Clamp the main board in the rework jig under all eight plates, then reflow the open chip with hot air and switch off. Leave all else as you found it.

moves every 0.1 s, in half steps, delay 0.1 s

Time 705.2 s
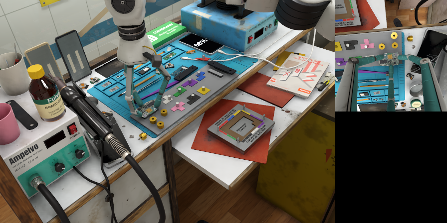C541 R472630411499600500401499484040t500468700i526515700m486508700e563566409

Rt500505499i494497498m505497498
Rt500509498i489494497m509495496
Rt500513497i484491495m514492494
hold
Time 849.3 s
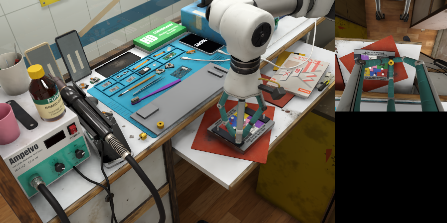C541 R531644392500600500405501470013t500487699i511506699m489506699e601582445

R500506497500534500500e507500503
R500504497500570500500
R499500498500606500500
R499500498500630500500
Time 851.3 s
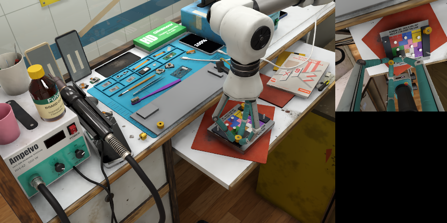C541 R531646392500600500599500489013t500487699i511507699m489506699e603571443

R502498499500646500500
R500496497500648500500t500505499i493497498m509494497
R500498497500648500500t500506498i492497497m510493496
R500496497502648499500t500507498i491496497m511492496e503476493
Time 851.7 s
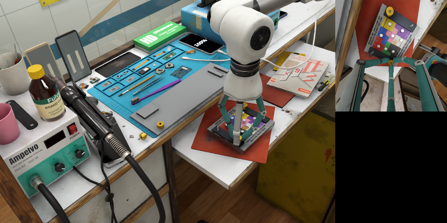C541 R531646392500600500558500419013t500487699i511507699m489506699e604567442

R500498497502646499500t500508497i489495496m512492495
R500496497500646500500
R500498497500646500500e504474492
R500496497500640500500t500506498i491496497m511493496
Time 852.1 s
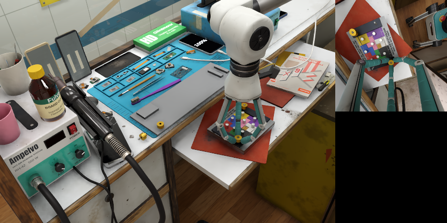C541 R531646392500600500478500402013t500487699i511507699m489506699e604563441

R500496497500600500500t500505499i493497498m509494497
R500496497500556500500t500506498i491496497m511492495
Rt500505499i493498498m509493496
Rt500506498i492497497m510493496
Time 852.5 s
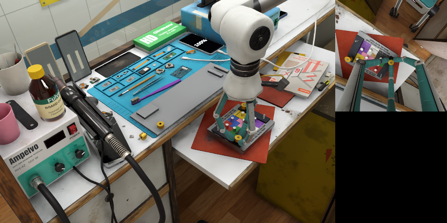C541 R531646392500600500431500428013t500487699i512507699m489507699e605559440

Rt500507497i490496496m511492495
Rt500508497i489495496m512491495
R500496497502488499500t500504499i495498498m506496498
R500494497502468499500t500500501i501500500m500501500
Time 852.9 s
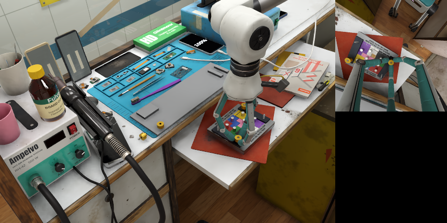C541 R531646392500600500430500428013t500487699i511506699m489506699e605559440

R500492497500434500500t500499500i501501500m499501500
R500492497500400500500t500498500i501501500m499501500
R499494498500372500500t500498500i502501500m499501500e497528510
R499496498500360500500t500497500i503501500m498501500
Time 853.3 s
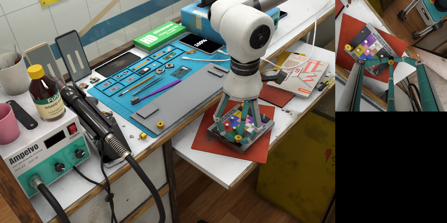C541 R531645392500600500464500407018t500485699i513508699m487508700e605561440

R500496497500354500500t500498500i502501500
R500498497500352500500m498501500
R500498497500352500500t500499500e500530510
R499498498500352500500
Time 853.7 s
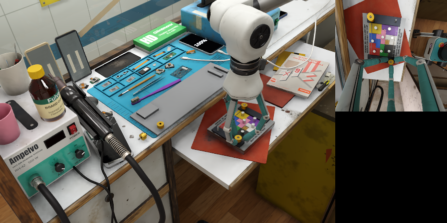C541 R531645392500600500545500411022t500483699i515509699m485509700e604565442

R500498497500352500500
R500498497500352500500i501501500e501526509
R500498497500352500500
R500498497500352500500
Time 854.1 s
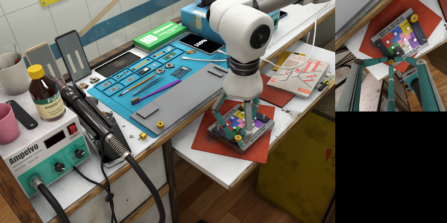C541 R531645392501600500597499474024t500482699i516509699m485509700e603570443

R500498497500352500500
R499498498500352500500e499524506
R499498498500350500500
R500496497500350500500
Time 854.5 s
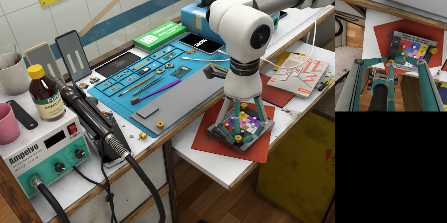C541 R531645392500600500583500556024t500482699i516509699m485509700e603574444

R500498497500352500500
R500498497500352500500e501520504
R500498497500352500500
R500498497500352500500
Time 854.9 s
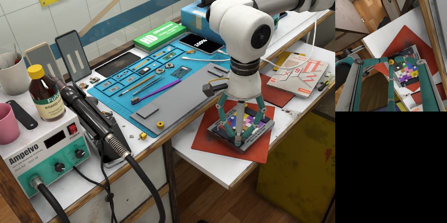C541 R531645392500600500512500599024t500482699i516509699m485509700e602577444

R500498497500352500500
R499498498500352500500e500520503
R499498498500352500500
R500498497500352500500
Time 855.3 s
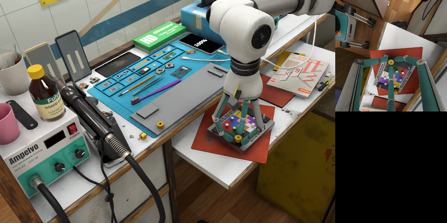C541 R531645392500600500434500575024t500482699i516509699m485509700e602580444

R500500497500352500500e500518503
R500504497500350500500
R499502498502376499500
R500502497502422499500
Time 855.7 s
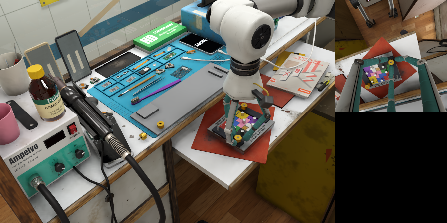C541 R531645392500600500400500499024t500482699i516509699m485509700e602582445

hold
R500498497
hold
hold
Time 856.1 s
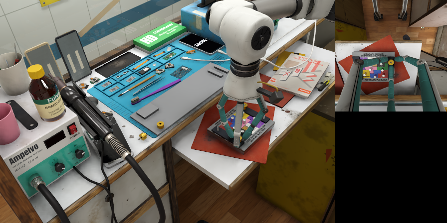C541 R531645392500600500403500476024t500482699i516509699m485509700e601583445

R500498497500520500500t500502500i498499500m503498500
R502498499500546500500t500504500i496498500m504497500
R502498499500586500500t500504500i496498500e506494501
R500498497500618500500t500501500i498499500m503498499
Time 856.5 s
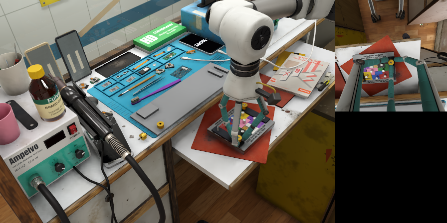C541 R531645392500600500400500491018t500485699i513508699m488507700e601583445

R500498497500638500500t500505499i494496498m508495497
R500498497500646500500t500509497i488493496m513492495e506488501
R500498497500648500500t500510496i486492494m515491493
R500496497500650500500i486494494m514491494
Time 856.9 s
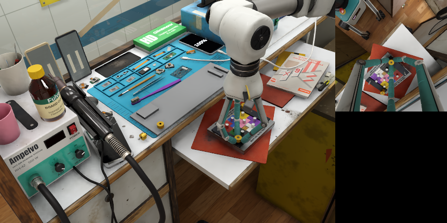C541 R531646392501600500416501554013t500487699i512506699m489507699e602581445

R500496497500650500500
R499496498501650502500m513492495e503484498
R498496497503650500500i486494495
R499496498502650499500t500507498i489495496m511494496
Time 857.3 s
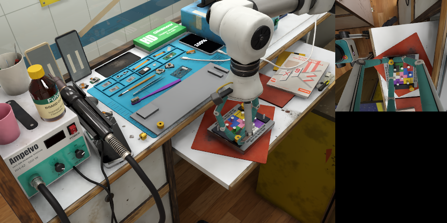C541 R531646392500600500486501599012t500487698i512506699m490506699e602579445

R499496498500650500500t500509497i487495495m513493495e507484500
R499496498500652500500i487494495m514492494
R500496497501652502500
R499496498503650500500m514493494e507482500
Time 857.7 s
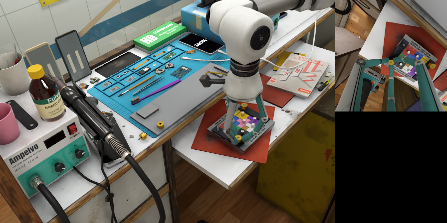C541 R531646392500600500574500567013t500487698i511506699m490506699e603575444

R499496498503650500500
R499496498500650500500t500507498i489496496m512494496
R502496499500650500500t500508497i487495495m513493494e505480497
R502496499500650500500t500509497i486494495m514492494
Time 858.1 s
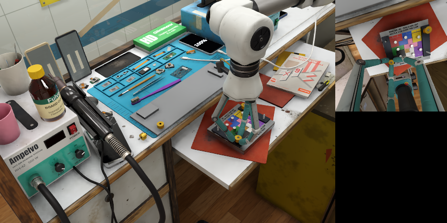C541 R531646392500600500599500488013t500487698i511506699m490507699e603572443

R502496499502650499500t500508498i488495496m513493495
R502496499502650499500t500509497i487494495m514493494e504476495
R502496499500650500500
R502496499500650500500
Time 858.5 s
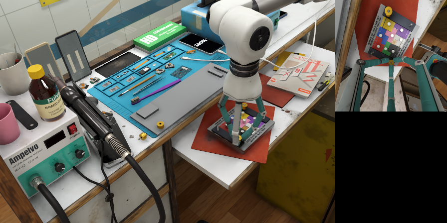C541 R531646392500600500556500417013t500487698i511506699m490506699e603568443

R502496499500650500500m514492494e504474492
R502496496502650499500
R502496496502652499500
R502496496500644500500
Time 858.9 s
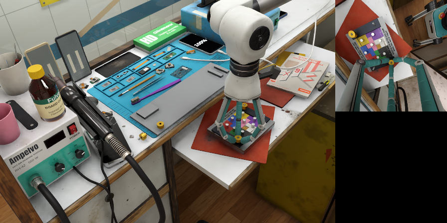C541 R531646392500600500473500404012t500488698i511506699m490506699e604563441

R500496497500602500500
R500496497500556500500
hold
Rt500506498i488495496m512494495
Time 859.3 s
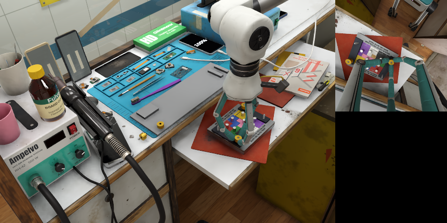C541 R531646392500600500428500431012t500488698i511506699m490506699e605560440

Rt500505499i490497497m510495497
hold
R500496497500488500500t500503499i495498498m505497498
R500494497500468500500t500500499i500499500m500500499
R500494497500436500500t500499500i501500500e501510504
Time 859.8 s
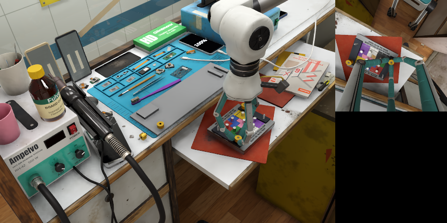C541 R531646392500600500427500432013t500487699i512507699m489507700e605560440

R500492497500398500500t500499500i501501500m499501500
R500494497500372500500t500498500i502501500m499501500
R500496497500356500500
R500498497500352500500
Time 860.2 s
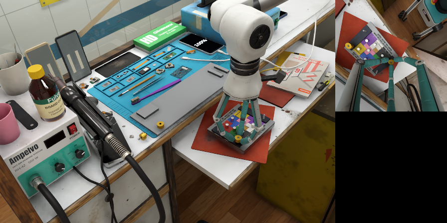C541 R531645392500600500467500406018t500485699i513508699m487508699e604562441

R500498497500350500500t500499500i501501500m498501500e496530508
R500498497500350500500t500498501i501501500
R500496497500350500500m498501500
R500498497500350500500i501500500
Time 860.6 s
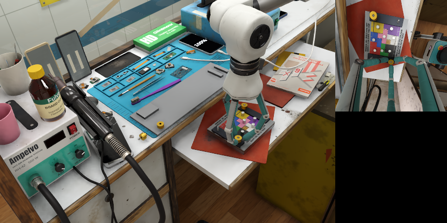C541 R531645392500600500550500413021t500483699i515509699m485509699e604567442

R499498498500350500500e499528508
R500498497500350500500
R499498498500350500500
R500498497500350500500e499526506
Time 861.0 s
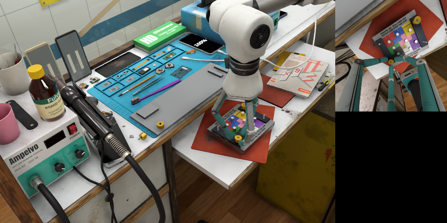C541 R531645392501600500598499481023t500482699i516509699m484509699e603571443

R500498497500350500500
R500496497500350500500t500499500
R500498497500350500500e502522506
R500498500500350500500
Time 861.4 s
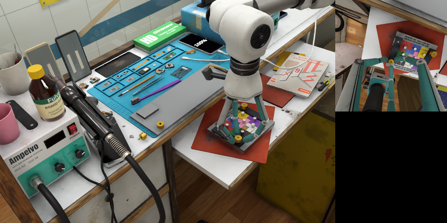C541 R531645392500600500578500562024t500482699i516509699m484509699e602575444

R500498497500350500500
R500498497500350500500
R500498497500350500500e500520503
R500498497499350498500
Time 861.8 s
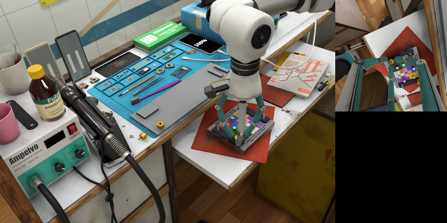C541 R531645392500600500504500600024t500481699i516509699m484509699e602578444

R500498497499350498500
R499498498499350498500
R499498498500350500500e500516503
R500500497500350500500
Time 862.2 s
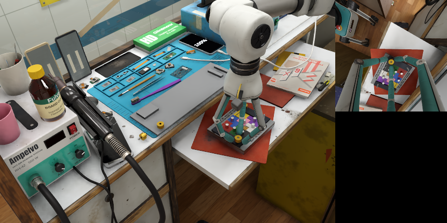C541 R531645392501600500427501568024t500481699i516509699m484509699e601581445

R500502497500350500500
R500502497500376500500
R500502497500420500500
hold
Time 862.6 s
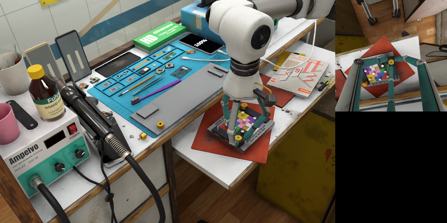C541 R531645392500600500400500491024t500481699i516509699m484509699e601584445

hold
hold
hold
R499498498500522500500t500503500i498499500m502499500
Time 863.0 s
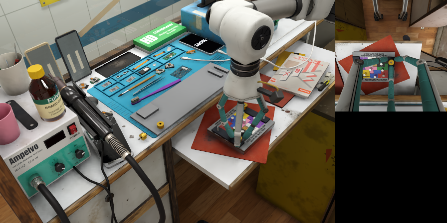C541 R531645392500600500403500475024t500481699i516509699m484509699e601584445

R499498498500548500500t500505500i496498500m504498500e503494500
R499498498500586500500t500505500i496498500m504498500
R500498497500618500500t500503499i496498499m504497499
R500498497500638500500t500507498i491495497m509494497
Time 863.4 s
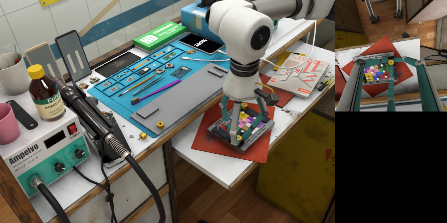C541 R531646392500600500400500498016t500486700i513507699m488508699e601583445

R500498497500646500500t500511496i486492495m513492495e504488499
R500498497502648499500t500511496i485494494m513492494
R500498497502650499500i486495495m512491495
R500498497502650499500t500509497
